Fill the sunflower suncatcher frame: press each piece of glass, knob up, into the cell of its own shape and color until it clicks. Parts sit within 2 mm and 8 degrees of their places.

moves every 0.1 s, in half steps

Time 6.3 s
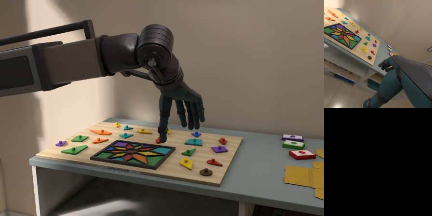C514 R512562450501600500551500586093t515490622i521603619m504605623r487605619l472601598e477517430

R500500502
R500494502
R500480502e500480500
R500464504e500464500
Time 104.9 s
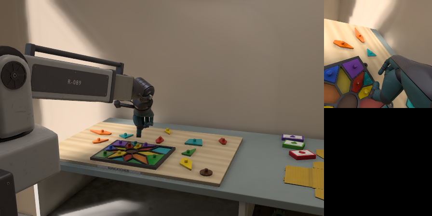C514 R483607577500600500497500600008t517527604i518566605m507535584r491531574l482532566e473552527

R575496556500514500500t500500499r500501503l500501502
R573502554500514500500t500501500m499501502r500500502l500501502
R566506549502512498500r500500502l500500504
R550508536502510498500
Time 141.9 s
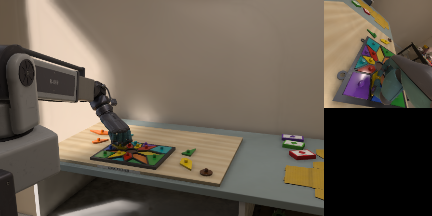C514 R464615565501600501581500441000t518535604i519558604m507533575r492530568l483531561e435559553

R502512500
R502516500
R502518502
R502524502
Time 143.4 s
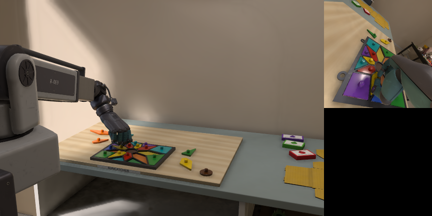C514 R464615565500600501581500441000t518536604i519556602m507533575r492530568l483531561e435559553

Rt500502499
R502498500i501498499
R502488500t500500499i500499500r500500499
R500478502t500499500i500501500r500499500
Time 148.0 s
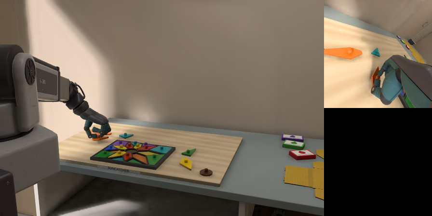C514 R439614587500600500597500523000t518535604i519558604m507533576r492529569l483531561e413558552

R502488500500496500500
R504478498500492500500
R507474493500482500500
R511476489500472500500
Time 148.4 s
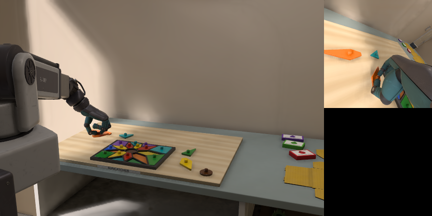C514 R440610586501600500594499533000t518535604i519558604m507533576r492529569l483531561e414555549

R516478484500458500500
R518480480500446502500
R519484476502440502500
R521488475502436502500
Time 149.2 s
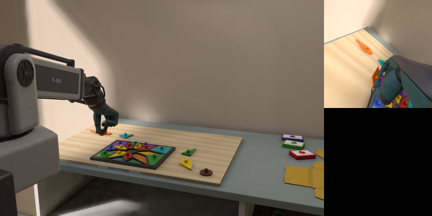C514 R447605577500600500539500592000t518535604i519558604m507533576r492529569l483531561e434550525

R521498475500434500500
R521498475500434500500
R521500475500434502500
R521502475500434502500i501496498m500500499r500500498
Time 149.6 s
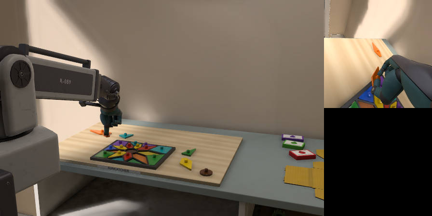C514 R452605570501600501486499599000t518535604i519558604m507533576r492529569l483531561e448549520

R522504477500434502500
R520504478500434502500
R519504476498434500500
R519506476498432500500
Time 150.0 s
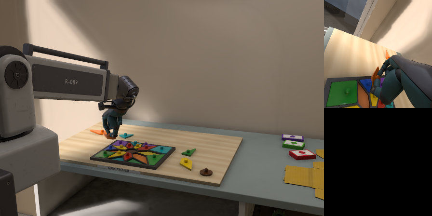C514 R456605565501600501442500581000t518535604i519558604m507533576r492529569l483531561e462550522

R521508475498432500500
R521508475498434500500
R520506478498440500500
R518506480496446500500
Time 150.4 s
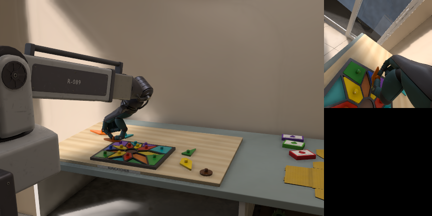C514 R459607561501600502414500551000t518535604i519558604m507533576r492529569l483531561e472552528

R514506482496458500500
R509506487496470500500
R505512493498480500500
R504516498498490500500
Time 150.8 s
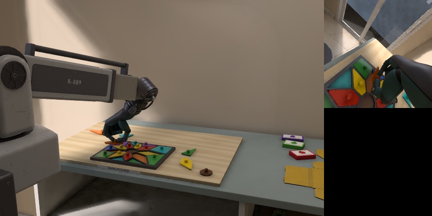C514 R461609558500600501404500528000t518535604i519558604m507533576r492529569l483531561e476553532

R504516500
R502514500
R502510500
R500508500
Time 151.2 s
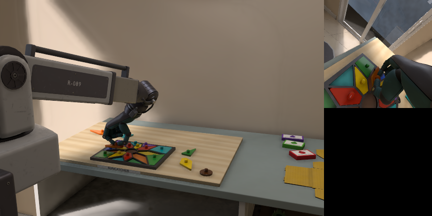C514 R461611558500600500404500527000t518535604i519558604m507533576r492529569l483531561e476556533

hold
hold
hold
R502506500500498500500
R504512502500496500500
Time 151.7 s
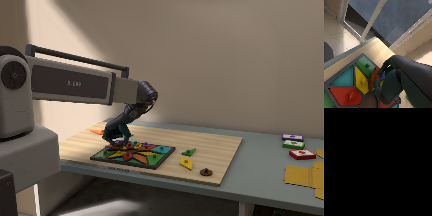C514 R461612558501600500404500527000t518535604i519558604m507533576r492529569l483531561e476557533

R504514502500496500500
R502514500
R500512500
R502512500
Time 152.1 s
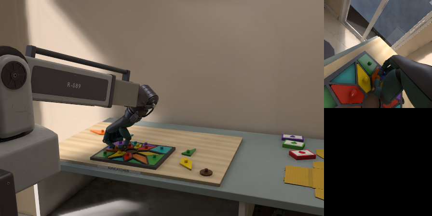C514 R461615558501600500403500525000t518535604i519558604m507533576r492529569l483531561e476559533

R502514500
R502518500
R500520500
R500524500
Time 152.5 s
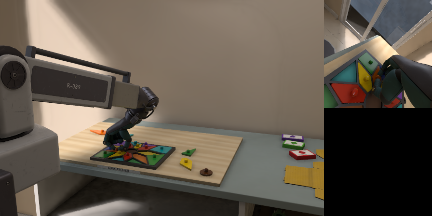C514 R462617558501600500403500525000t517535603i519558602m507533575r492529569l483531561e477561534

R500524500
hold
hold
R500510500
R500500500
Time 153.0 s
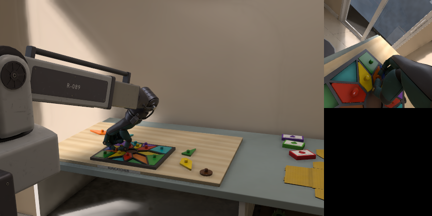C514 R462617558501600500403501525000t517535602i519558602m507533575r492529569l483531561e477561534

R500492500
R500488500
R500488500
Rt500502498
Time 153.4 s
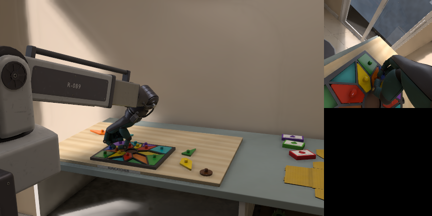C514 R461615558501600500403501525000t518535604i520556603m507533575r492529569l483531561e477559533

Rt500504498i500498499
hold
R500498500t500502499i500499500
R500488500t500500499r500500499
R502476502500502500500t500499500i500501500r500500501
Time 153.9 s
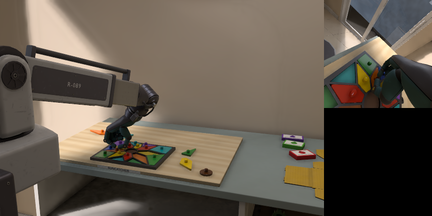C514 R461614558500600500403500525000t517537604i520555602m507533575r492529569l483531561e477558533

R512472501500510500500t500497500i499504501m500501503r500500502l500500502
R526474499500522500500t500494500i499508502m500502507r499500504l500500504
R546476499500536500500t500491501i498510502m500502507r499500504l500500505
R562478497500548500500i499508502m500502507r499501503l500500505
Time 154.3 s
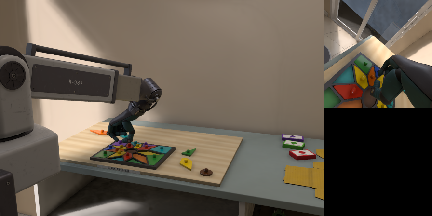C514 R467608558501600500408501540003t517530604i518562604m507534581r492529573l482531565e480553529

R572484496500558500500t500497500m500501503r500501503l500500504
R580490495500566500500t500500499m499501503r500501503l500501502
R584492496502568500500t500501499r500501503l500501502
R584494496502568500500m500501502l500501502
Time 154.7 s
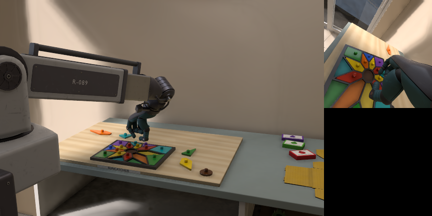C514 R483605557500600501436500577009t517527604i518567605m506536586r492531577l482531568e488551519

R582498497500568498500l500501502
R582502495500570498500l500501502
R582504495500570498500
R584506494500568498500
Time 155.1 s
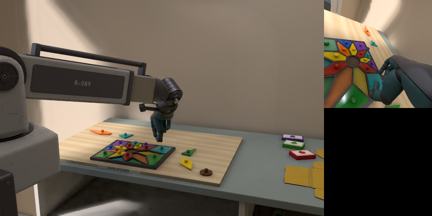C514 R501605556500600501482499598009t517528604i518567605m507536586r492531578l482532570e492550511

R584508496500568498500
R582510497500568498500
R576510497500562498500
R566510498500556498500
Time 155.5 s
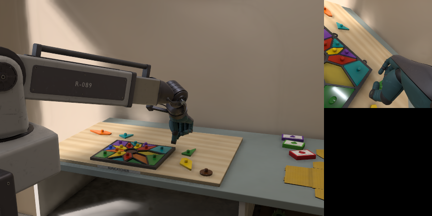C514 R518606555500600501531499595009t517528604i518567605m507536587r492531578l482532570e496552509

R552510498500544498500
R538512500500532496500
R524516499500520498500
R512520501498510498500
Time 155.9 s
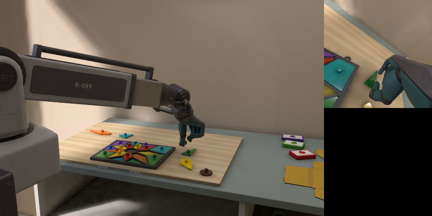C514 R527609554500600501554499584009t517528604i518567605m507536587r492531578l482532570e497554511

R504520502
R500516502
R500512500
R500508500
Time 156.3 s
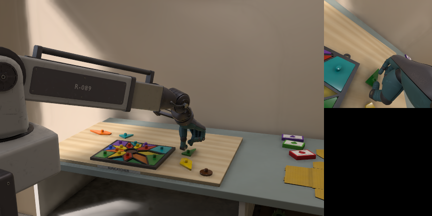C514 R527612554501600500555499584009t517528604i518567605m507536587r492531578l482532570e497557512

hold
hold
hold
R502512500t500503500i500496499
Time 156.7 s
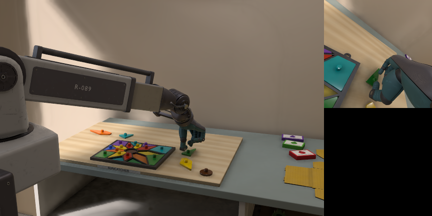C514 R527613554501600500555499584009t517528604i518567605m507536587r492531578l482532570e497557512

R502522500502500502500t500505500i500495499
R502524500i501495499
R502520500500500500500t500503500i501495499
R500512500t500502500i501495499
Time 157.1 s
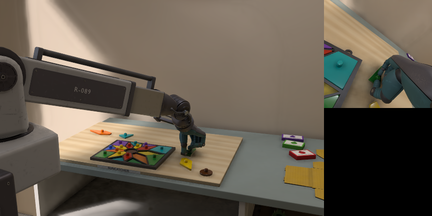C514 R527617554501600501555499584000t517533604i519560604m507536587r492531578l482532570e498561511

R500506502t500502500i500496499
Rt500503500i500500501
Rt500502500
Ri500498499m500499499r500500498l501500499
Rt500501499i500497499m500498496r500499496l501499496
Rt500502499i500496499
Rm500498496r500499496l501499496
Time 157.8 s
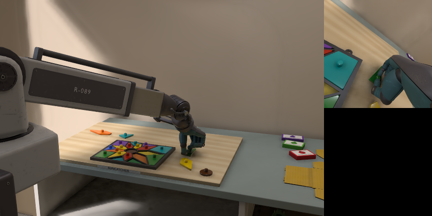C514 R527617554501600501555499584000t517535603i519558603m507535584r492531576l482532568e498561511

R500502500m500498496r500499496l501499496
R500498500
R502494502m500499496r500499496l501500497
R502488502
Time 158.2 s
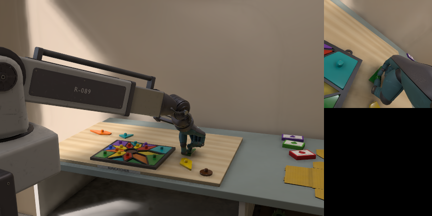C514 R527617554501600501555499584000t517536604i519559604m507533579r492529572l483531563e498561511

R500486500i501496498m500500497r500500496
R500488500
hold
R502498502
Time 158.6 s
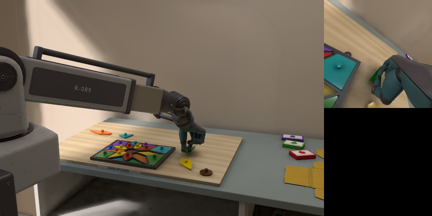C514 R527614554501600501555499584000t517536604i519559604m507533577r492529569l483531561e497559511

hold
hold
R496490498500504500500
R492478497500508500500
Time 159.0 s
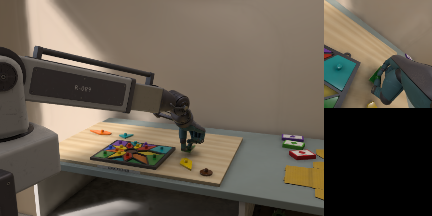C514 R527613554501600501556499583000t517536604i519559604m507533577r492529569l483531561e497558511

R483474494500516500500
R471474489500528500500
R456474481500542500500
R443476476500552500500
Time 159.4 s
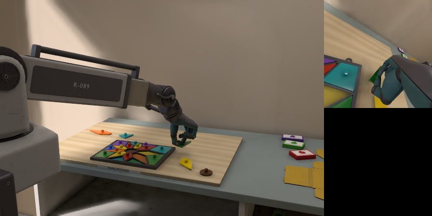C514 R521608551501600501571499570000t517536604i519559604m507533577r492529569l483531561e487553510

R437484475498558502500
R435492473498562502500
R435496473500562500500
R435498473500562500500
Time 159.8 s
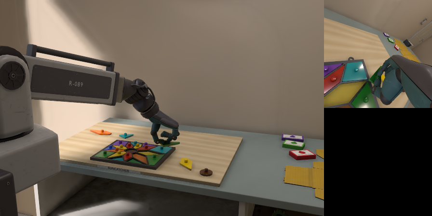C514 R506605546500600502595499533000t517536604i519559604m507533577r492529569l483531561e468550512

R435500473498564500500
R434504471496564500500
R432506472498564502500
R435508473498562502500
